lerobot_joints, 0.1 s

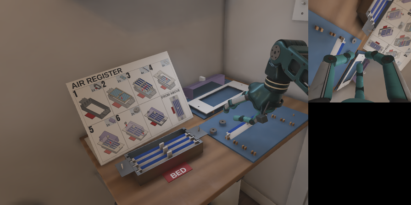R joints 20 -14 114 10 -99 -39, 384 -6 119, 66 34 -67, 67 15 73, 30, tips 0 -23 152, 21 12 153, -20 11 152. Torso joints 841. Base. Camera -96 422 525, 83 -27 -49, -37 -92 -12
{"j1.pos": 20.1, "j2.pos": -14.5, "j3.pos": 114.1, "j4.pos": 10.4, "j5.pos": -98.6, "j6.pos": -38.6, "grip.pos": 21, "thumb_x.pos": 0.0, "thumb_y.pos": -23.5, "thumb_z.pos": 152.3, "index_x.pos": 20.9, "index_y.pos": 12.0, "index_z.pos": 152.8, "middle_x.pos": -19.9, "middle_y.pos": 11.5, "middle_z.pos": 152.3, "t1.pos": 841.1, "forward.pos": 0.0, "left.pos": 0.0, "turn_left.pos": 0.0}

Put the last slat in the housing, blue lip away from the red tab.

{"j1.pos": 30.9, "j2.pos": -13.1, "j3.pos": 111.2, "j4.pos": 19.2, "j5.pos": -103.7, "j6.pos": -26.9, "grip.pos": 20, "thumb_x.pos": 0.0, "thumb_y.pos": -23.0, "thumb_z.pos": 152.0, "index_x.pos": 20.8, "index_y.pos": 11.6, "index_z.pos": 152.7, "middle_x.pos": -19.7, "middle_y.pos": 12.0, "middle_z.pos": 152.3, "t1.pos": 841.1, "forward.pos": 0.0, "left.pos": 0.0, "turn_left.pos": 0.0}
